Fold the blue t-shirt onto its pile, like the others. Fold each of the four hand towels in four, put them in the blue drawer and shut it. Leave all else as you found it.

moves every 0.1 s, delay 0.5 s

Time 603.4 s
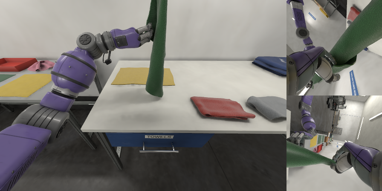C541 R517465368454542578412487455000t518543622i521559625m504557625r488553622e552484283 L503515369561478576422503563034t515478624i521429625m504428625r487428622e430561290 E500540

hold
Lt500497500i500503500m500503500r500503500
Li500502500m500501500r500506500
Lt501490498i500506499m500503499
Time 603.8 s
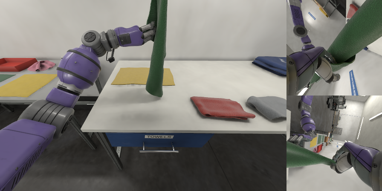C541 R517465368454542578412487455000t518543622i521559625m504557625r488553622e552484283 L506514372561478576422503563034t515478624i521429625m504428625r487428622e433559292 E500540

Lt500499500i500501500m500501500r500502500
Lt500495499i500504499m500502500r500503500
Lt499502501i500501501r500501500
Lt500499500i500501500m500501500r500503500
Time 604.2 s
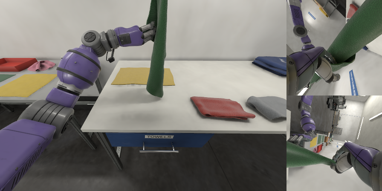C541 R517465368454542578412487455000t518543622i521559625m504557625r488553622e553484283 L506514372561478576422503563031t515476624i521430625m504430625r487429622e433559292 E500540

L500500499t500492498i500505499m500502499r500503500
Lt500497500i500503500m500504500r500502500
hold
Lm500503501
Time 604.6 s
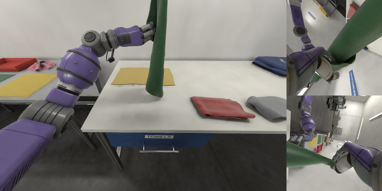C541 R517465368454542578412487455000t518543622i521559625m504557625r488553622e553484283 L506514372561478576422503563024t516471624i521434625m504432625r487434622e433559292 E500540

Lt500498500i500502500m500499500r500503500
Lt501492498i500505498m500501499r500504500
L501500500t500498500i500503500m500504500r500502500
Lt500497499i500502499m500502500r500503500
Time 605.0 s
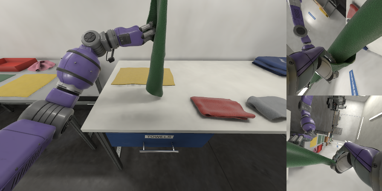C541 R517465368454542578412487455000t518543622i521559625m504557625r488553622e553484283 L506514372561478576422503563016t515467623i521437625m504435625r487437622e433559292 E500540

Lt500492498i500505499m500503500
Lt499503501i500498500m500499500r500500499
Lt500498500i500501500m500502500r500502500
Lt501494498i500504499m500503499r500503500
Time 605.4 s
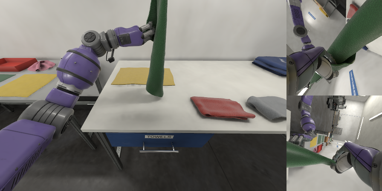C541 R517465368454542578412487455000t518543622i521559625m504557625r488553622e553484283 L506514372561478576422503563010t516464623i521441624m504437625r487440622e433559292 E500540

Lt501490497i500507499m500504499r500503500
Lt501488496i499507498m500504499r500502500
L500500499t501487495i499508497m500504499r500501500
Lm500504499r500502500
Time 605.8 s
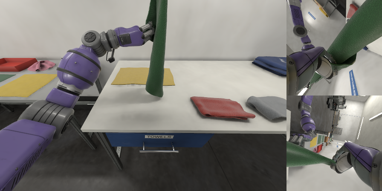C541 R517465368454542578412487455000t518543622i521559625m504557625r488553622e553484283 L506515372561478576422503563009t515464623i521441624m504439625r487441621e433559292 E500540

Lt502487495i500509497m500504499
hold
Lr500501500
Lt501486495m500504499r500501500
